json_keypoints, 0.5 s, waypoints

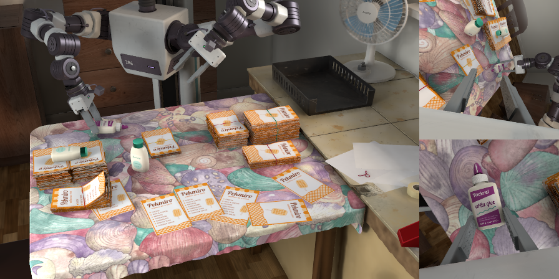R 499 82 24, -16 31 -94, 89 45 0, 54. L 399 364 226, 55 -50 -67, -8 -83 56, 49. Camera 1708 1209 902, -75 -43 -50, -49 87 -2
{"right": {"points": [518.1, 44.8, 136.1, 465.9, 64.8, 23.7, 531.8, 98.4, 23.4]}, "left": {"points": [333.3, 424.8, 306.1, 396.4, 335.9, 245.4, 401.9, 393.0, 206.8]}}

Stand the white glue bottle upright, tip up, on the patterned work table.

{"right": {"points": [503.7, 72.9, 176.0, 456.0, 125.2, 73.8, 515.8, 149.9, 79.2]}, "left": {"points": [332.9, 424.9, 306.3, 396.1, 336.0, 245.6, 401.5, 393.1, 206.9]}}
